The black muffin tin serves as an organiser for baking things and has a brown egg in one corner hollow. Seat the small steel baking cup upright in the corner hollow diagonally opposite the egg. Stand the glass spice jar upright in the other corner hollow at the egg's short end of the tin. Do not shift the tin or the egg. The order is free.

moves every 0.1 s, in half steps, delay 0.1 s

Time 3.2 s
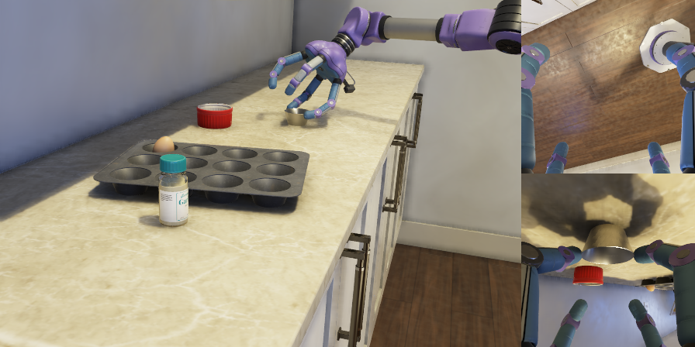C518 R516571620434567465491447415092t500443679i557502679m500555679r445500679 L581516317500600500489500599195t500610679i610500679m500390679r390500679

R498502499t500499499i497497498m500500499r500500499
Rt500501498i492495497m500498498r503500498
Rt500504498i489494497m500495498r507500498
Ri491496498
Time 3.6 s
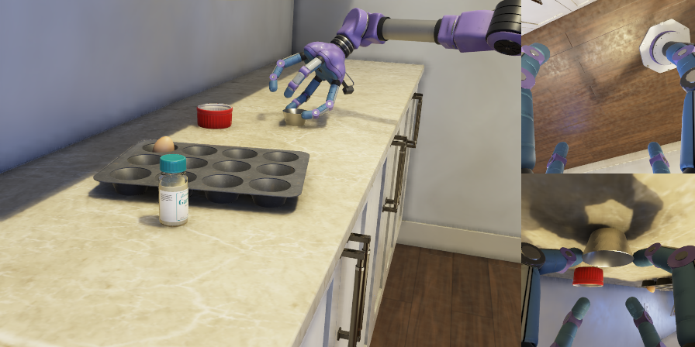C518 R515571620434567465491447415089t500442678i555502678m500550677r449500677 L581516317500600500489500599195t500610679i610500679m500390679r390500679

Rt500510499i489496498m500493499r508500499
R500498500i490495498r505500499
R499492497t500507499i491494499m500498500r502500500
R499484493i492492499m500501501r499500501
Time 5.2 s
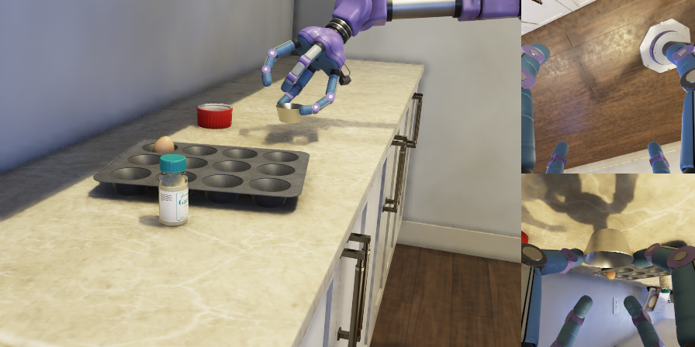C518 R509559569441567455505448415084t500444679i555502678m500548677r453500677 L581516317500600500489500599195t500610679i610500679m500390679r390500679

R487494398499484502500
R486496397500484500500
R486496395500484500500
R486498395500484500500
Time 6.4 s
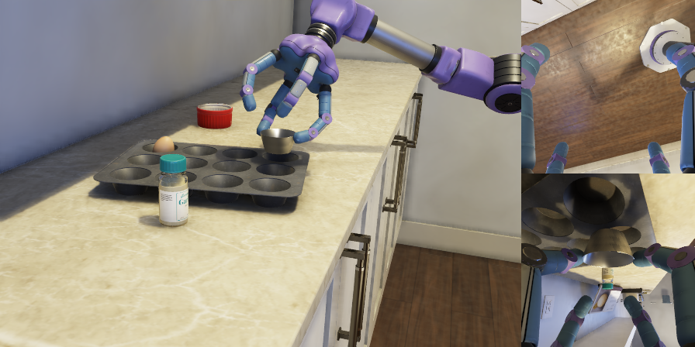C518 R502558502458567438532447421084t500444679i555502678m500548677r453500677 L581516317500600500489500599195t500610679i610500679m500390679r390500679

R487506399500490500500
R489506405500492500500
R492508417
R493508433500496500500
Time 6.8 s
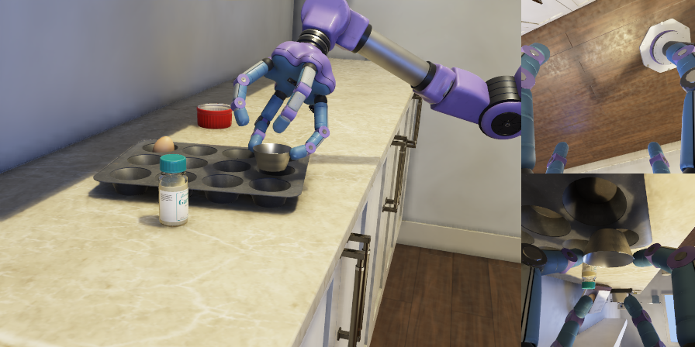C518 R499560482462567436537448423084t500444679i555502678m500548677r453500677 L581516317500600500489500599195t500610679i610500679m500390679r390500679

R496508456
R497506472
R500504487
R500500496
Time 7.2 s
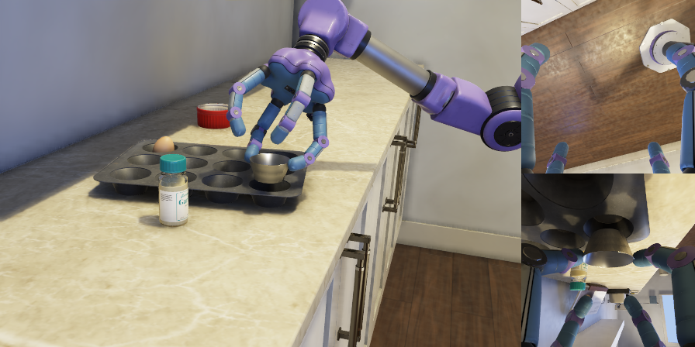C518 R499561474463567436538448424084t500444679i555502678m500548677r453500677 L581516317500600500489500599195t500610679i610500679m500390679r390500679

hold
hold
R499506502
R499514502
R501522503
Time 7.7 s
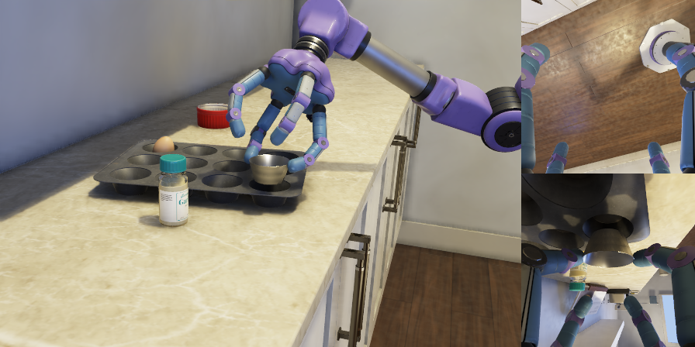C518 R498562475463567436538448424084t500444679i555502678m500548677r453500677 L581516317500600500489500599195t500610679i610500679m500390679r390500679

R501524503
R501522503
R500518500t500504499i495496499
R501512498t500501500i498498500
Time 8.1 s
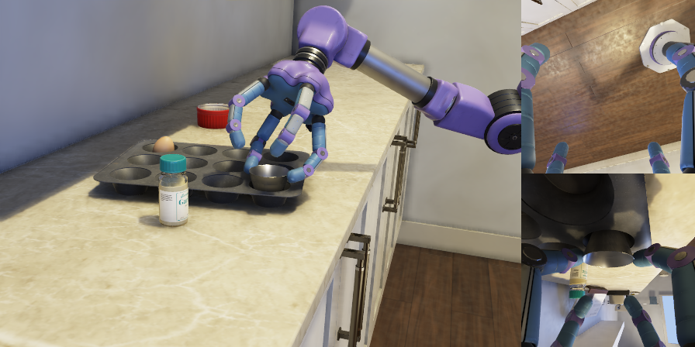C518 R499567475463567436538448424085t500444679i555502679m500548677r453500677 L581516317500600500489500599195t500610679i610500679m500390679r390500679

R500506500t500499500i501500500m500501500r499500500
R500498500t500497500i503500500m500504500r496500500
R500492500t500495500i505500500m500506500r494500500
R500490500t500491500i509498500m500513501r487500501
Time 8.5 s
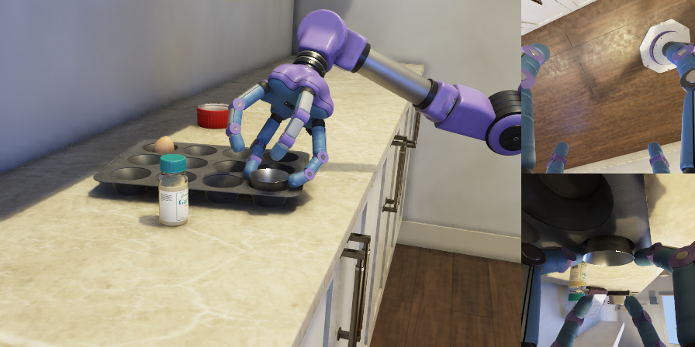C518 R499567475463567436538448424091t500440679i559503679m500551677r450500677 L581516317500600500489500599195t500610679i610500679m500390679r390500679

R500492500t500494500i506498500m500512501r488500501
R500492500t500498500i503498500m500509501r490500501
R500492500m500505501r495500501
hold
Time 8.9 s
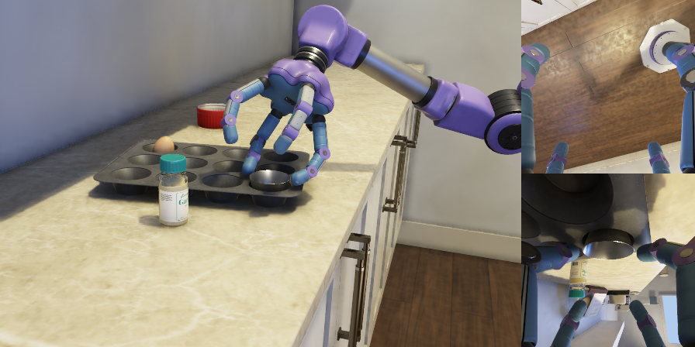C518 R499565475463567436538448424107t500435679i564501679m500562678r438500678 L581516317500600500489500599195t500610679i610500679m500390679r390500679

Rt500501500
Rr499500500
hold
R500498500t500497500i503500500m500504500r496500500
R501492503
R500484504
R489468504
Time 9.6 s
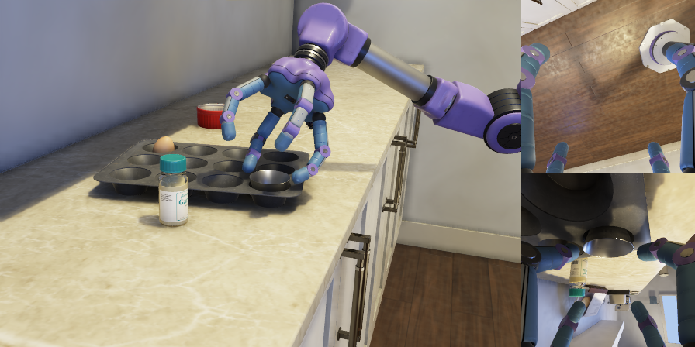C518 R499564475463567436538448424113t500433679i566501679m500566679r434500679 L581516317500600500489500599195t500610679i610500679m500390679r390500679

R473456501497502501500t500506500i494499500m500494500r506500500
R452454489494504504500t500512500i488499500m500488500r512500500
R433458478490506507500t500512500i488500500m500488500r512500500
R420466468488508508500t500502500i497500500m500497500r503500500
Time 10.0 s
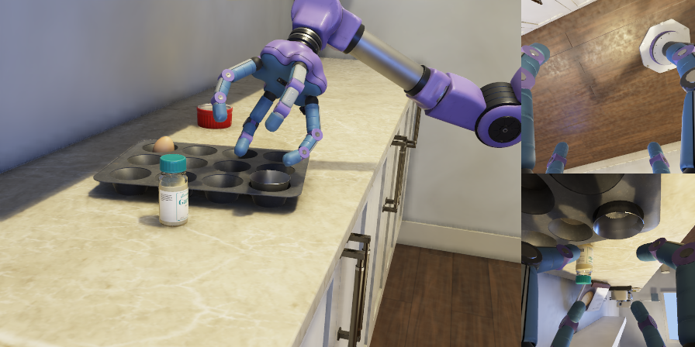C518 R491555474461564434537446425099t500441679i560500679m500560679r440500679 L581516317500600500489500599195t500610679i610500679m500390679r390500679

R419476465487510509500t500506499i492500499m500492499r508500499
R430488466490508508500t500502500i498500500m500498500r502500500
R446496469t500507499i493500499m500493499r507500499
R464502477t500501500i500500501m500500501r499500500
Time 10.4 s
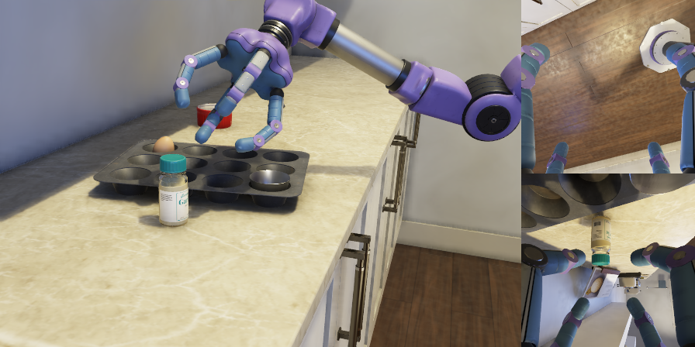C518 R476551467455557431536442428087t500447679i553500679m500553679r447500678 L581516317500600500489500599195t500610679i610500679m500390679r390500679

R479506484499502502500r500500501
Rm500501500
hold
Rr501500500
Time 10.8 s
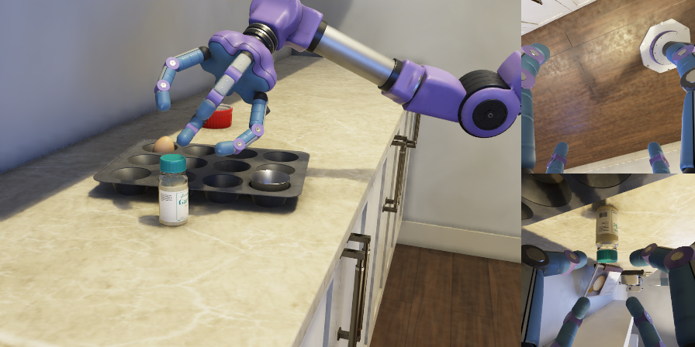C518 R472551464454556431536441428086t500448679i553500679m500553679r447500679 L581516317500600500489500599195t500610679i610500679m500390679r390500679

hold
R498502499
R494508493i500500499
R490518484
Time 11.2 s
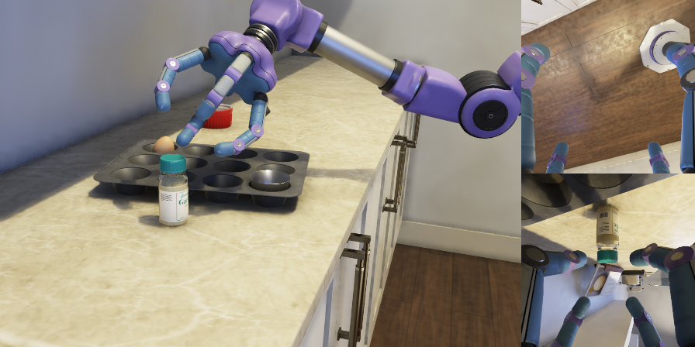C518 R471552464453556431536441428085t500448679i553500679m500553679r447500679 L581516317500600500489500599195t500610679i610500679m500390679r390500679

R485528475
R481536469r501500499
R478538466t500503499i495500499m500495499r506500498
R478538466t500502500i498500500m500498500r502500500
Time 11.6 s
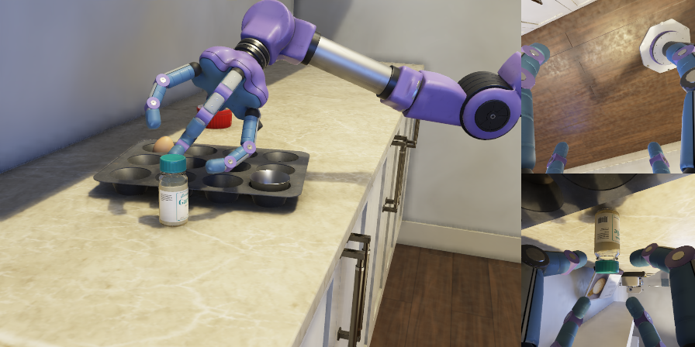C518 R467559458454556431536441428084t500448679i552500678m500552678r449500678 L581516317500600500489500599195t500610679i610500679m500390679r390500679

R481532469t500503500i496500500m500496500r504500500
R485528475t500503501i497500501m500497501
R489518482t500511500i489500500m500489500r511500500
R493510490t500511500i489500500m500489500r511500500
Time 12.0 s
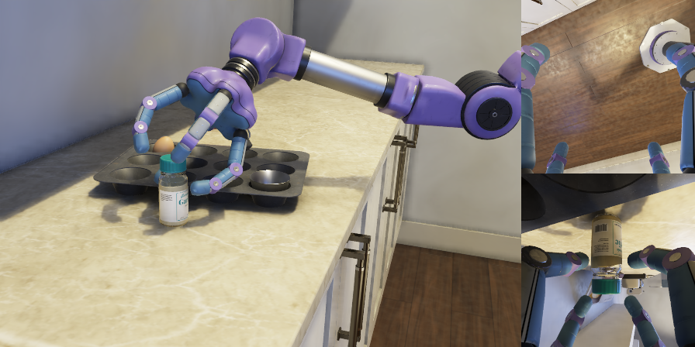C518 R464565452454556431536441428074t500453679i547500679m500547679r454500678 L581516317500600500489500599195t500610679i610500679m500390679r390500679

R497504497t500512500i488500500m500488500r511500500
Rt500501500i496500500r507500500
Rt500502499i497499498m500498499r501500499
Rt500504497i492497496m500496497r504500497
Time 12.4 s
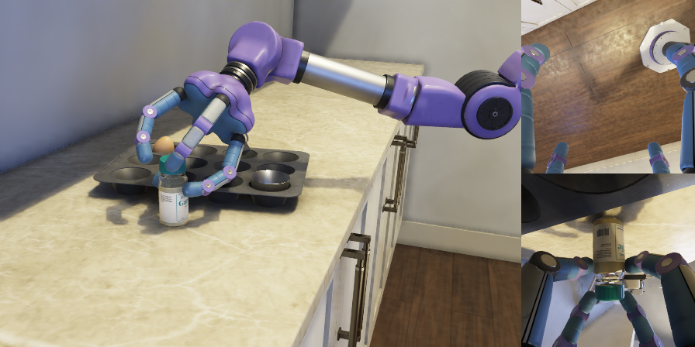C518 R463565452453556431536442427057t500460679i540502679m500536679r464500678 L581516317500600500489500599195t500610679i610500679m500390679r390500679

Rt500508496i490497495m500494496r506500496
Rt500507497
Rt500508497i489497496m500495498r506500498
R500490500i490495497
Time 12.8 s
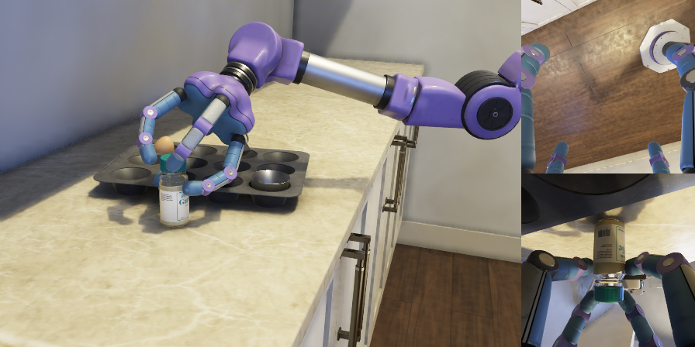C518 R463566452453556431536441427049t500462678i538503677m500530675r470500675 L581516317500600500489500599195t500610679i610500679m500390679r390500679

R497478503
R491462511500502500500t500507498i491493497r501500500
R484452526500506500500
R470450546500514500500
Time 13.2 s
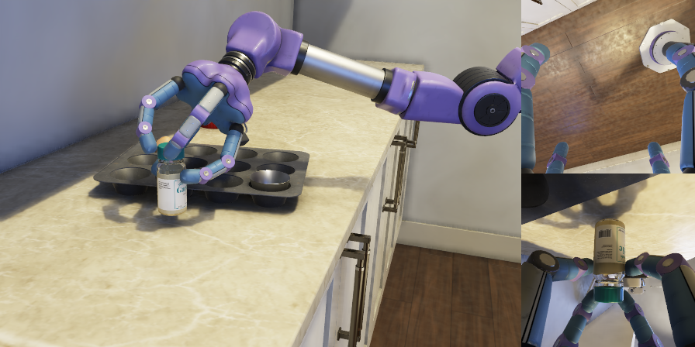C518 R462559454452556432535441427047t500462678i538503678m500529675r472500674 L581516317500600500489500599195t500610679i610500679m500390679r390500679

R458454564500520500500
R448468575500526500500
R444482580500530500500
R446496579500528500500
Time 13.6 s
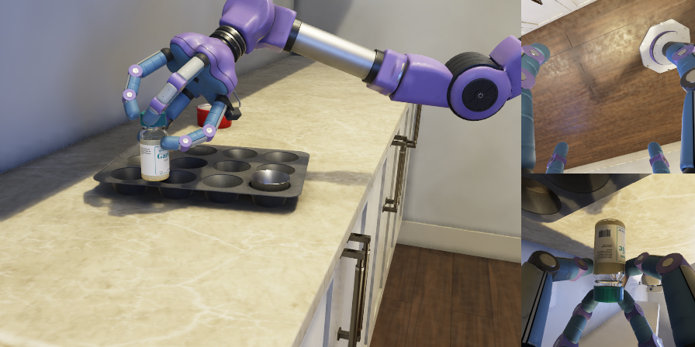C518 R451552470441556442521441422047t500462678i538503678m500529674r472500674 L581516317500600500489500599195t500610679i610500679m500390679r390500679

R448502575502526501500
R456510563502520501500i490492497
R467514549500512500500
R479514532499506502500
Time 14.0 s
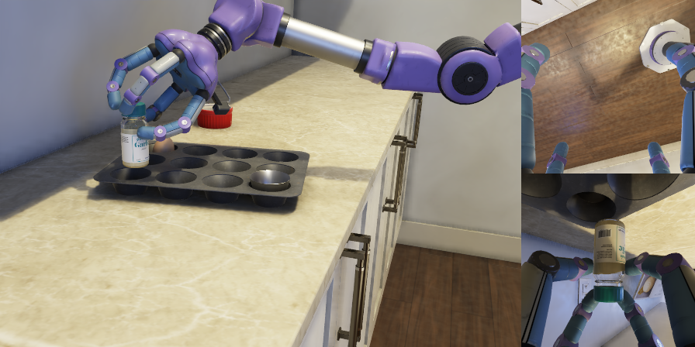C518 R441553483434556450511441420047t500462678i538503678m500529674r472500674 L581516317500600500489500599195t500610679i610500679m500390679r390500679

R486510520
R494506508
hold
hold
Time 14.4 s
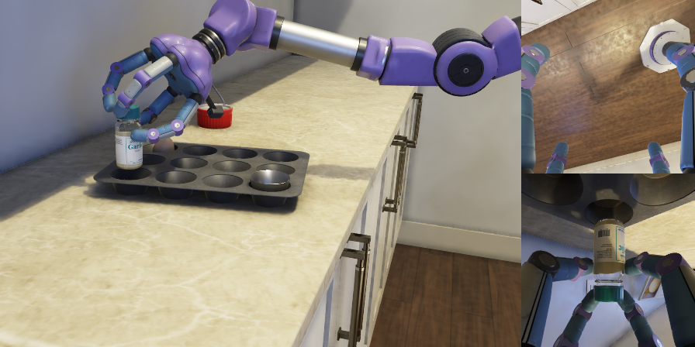C518 R440555486433556451510441420047t500462678i539502678m500529674r472500674 L581516317500600500489500599195t500610679i610500679m500390679r390500679

hold
R500506500
R502512501
R502522501502500501500
R502526501
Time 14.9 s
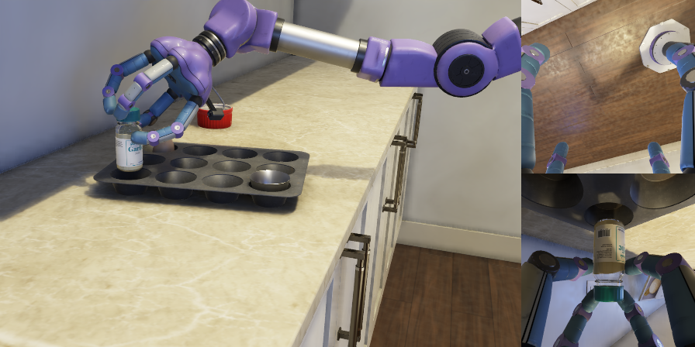C518 R440557486433556451510441420047t500462678i539502678m500529674r472500674 L581516317500600500489500599195t500610679i610500679m500390679r390500679

R500528500502500501500
R500526500
R500522500
R500518500t500506498i493496497
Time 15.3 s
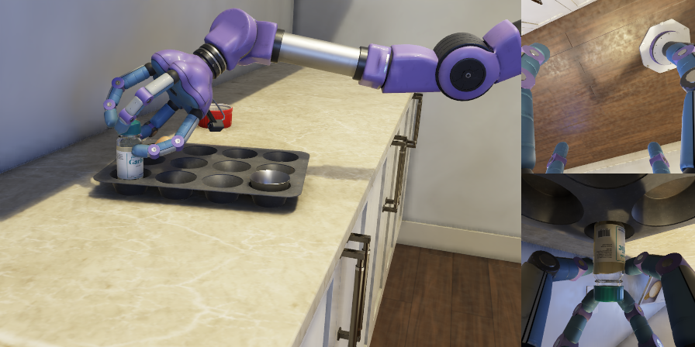C518 R440563486433556451511442419047t500462678i539502678m500529674r472500674 L581516317500600500489500599195t500610679i610500679m500390679r390500679

R500512500t500502499i497498499
R502508501t500499500i501500500m500501500r499500500
Rt500497500i503500500m500504500r496500500
Rt500495500i505499500m500506500r494500500
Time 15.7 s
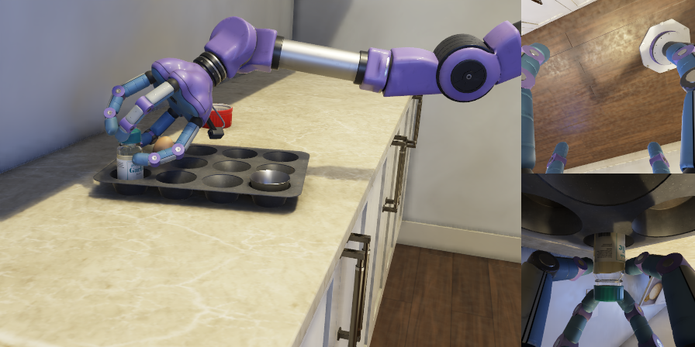C518 R440565486433556451511442419049t500461679i540503678m500529674r472500674 L581516317500600500489500599195t500610679i610500679m500390679r390500679

R500500500t500488500i512498500m500516503r483500503
Ri511497500m500516503r483500503
R500496500t500494500i507498500m500514503r485500503
R500496500i502499500m500508502r492500502
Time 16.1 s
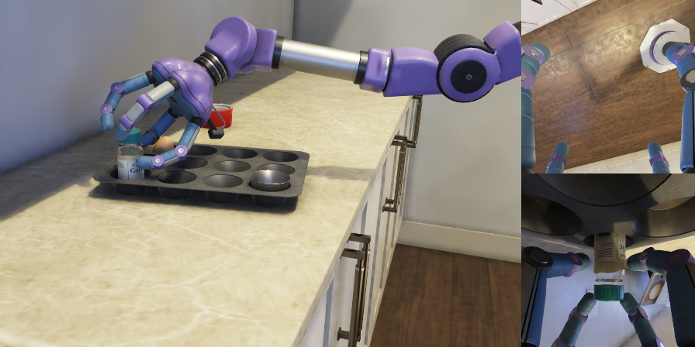C518 R440565486433556452511442419075t500449679i550501678m500544677r456500677 L581516317500600500489500599195t500610679i610500679m500390679r390500679

Rm500505501r495500501
Rm500503501r497500501
hold
hold
R504494502t500498500i501500500m500502500r498500500
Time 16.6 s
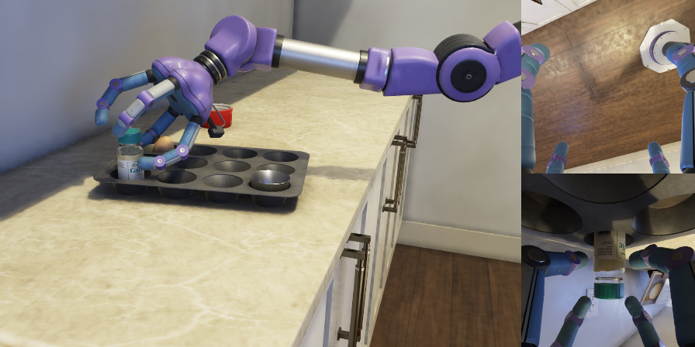C518 R440564486433556452511442419082t500449679i551500678m500550679r449500679 L581516317500600500489500599195t500610679i610500679m500390679r390500679

R508486506m500502500
R517474512
R525464518t500494500i506500500m500507500r494500500
R536454527t500490500i511500500m500511500r489500500
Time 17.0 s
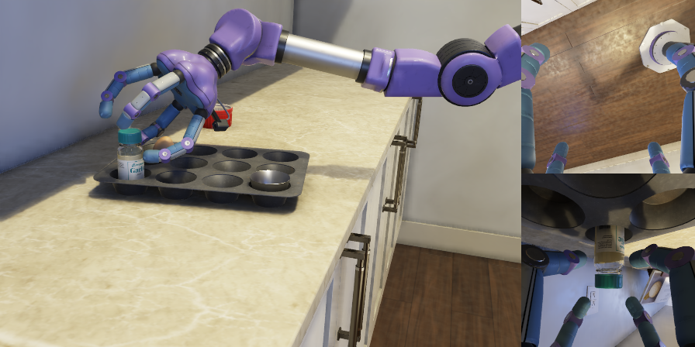C518 R443559489432556452510443419087t500446679i553500678m500553679r447500679 L581516317500600500489500599195t500610679i610500679m500390679r390500679

R548450535
R556448541
R558450542
R555454538
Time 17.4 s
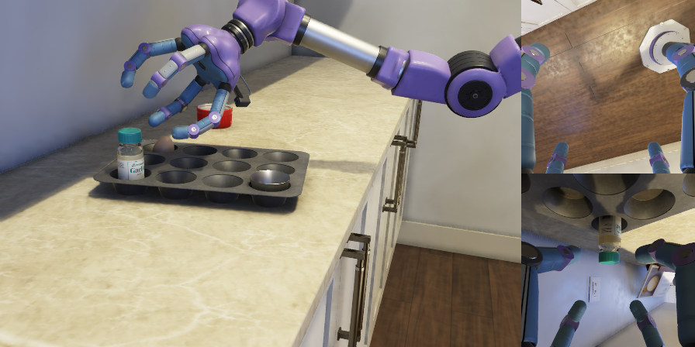C518 R454548497432556452510443419105t500438679i562500678m500563679r437500679 L581516317500600500489500599195t500610679i610500679m500390679r390500679

R549460533
R533470524
R519482515
R507492508
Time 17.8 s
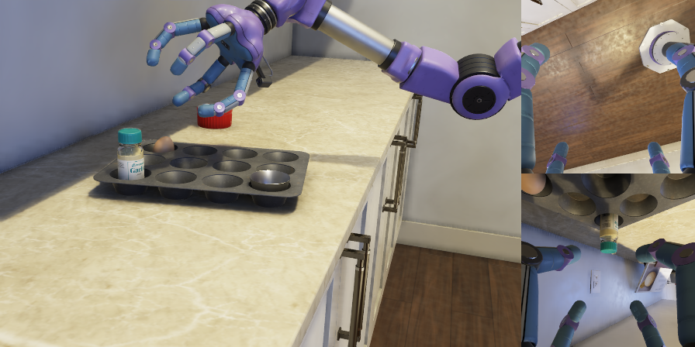C518 R462542502432556452510443419106t500438679i563500678m500563679r437500679 L581516317500600500489500599195t500610679i610500679m500390679r390500679

hold
hold
hold
hold
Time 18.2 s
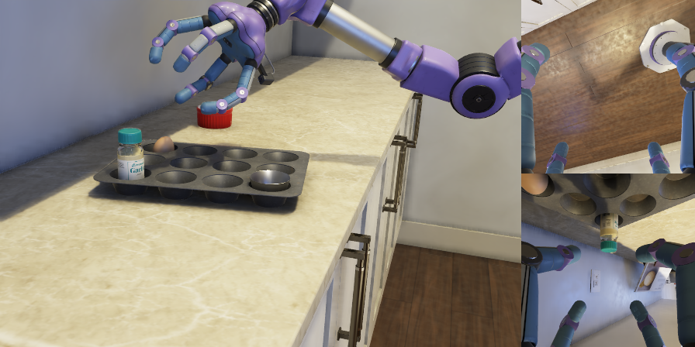C518 R462542502433556452511442419106t500438679i563500678m500563679r437500679 L581516317500600500489500599195t500610679i610500679m500390679r390500679

hold
hold
hold
hold
